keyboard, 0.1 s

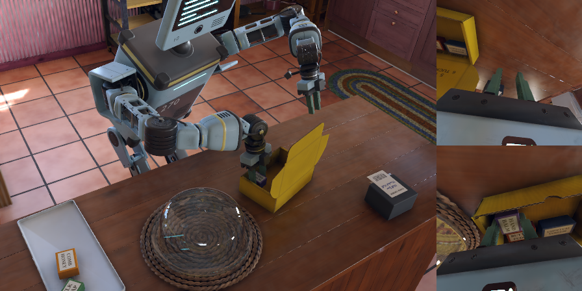R 186 1051 1129, 16 98 -13, 66 -1 75, 41. L 397 911 1370, 26 94 -23, 68 -1 73, 30. Base. Camera 1104, 3 63 78, 100 -5 0

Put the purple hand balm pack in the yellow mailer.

R> f7 x1
